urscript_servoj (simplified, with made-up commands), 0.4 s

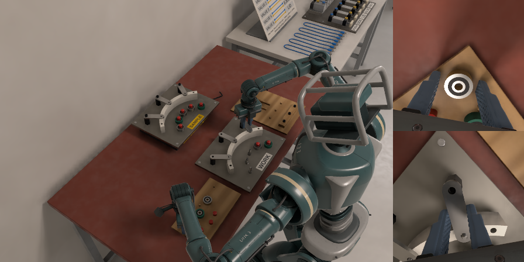R joints 103 28 -108 96 -79 77 -95, 469 -102 54, 0 0 -100, -34 -94 0, 23. L joints 97 95 -105 122 -95 83 -101, 317 421 15, 0 1 -100, 78 -63 -1, 50. Torso joints 381. Base. Camera -215 813 1239, 51 -45 -74, -69 -72 -3
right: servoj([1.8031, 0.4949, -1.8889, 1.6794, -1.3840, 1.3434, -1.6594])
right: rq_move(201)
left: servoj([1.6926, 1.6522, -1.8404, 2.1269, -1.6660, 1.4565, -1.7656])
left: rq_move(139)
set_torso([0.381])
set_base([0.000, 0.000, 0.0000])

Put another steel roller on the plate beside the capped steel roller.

right: servoj([1.8019, 0.4948, -1.8902, 1.6795, -1.3852, 1.3415, -1.6590])
right: rq_move(254)
left: servoj([1.6919, 1.6544, -1.8385, 2.1232, -1.6581, 1.4537, -1.7724])
left: rq_move(232)
set_base([0.000, 0.000, 0.0002])
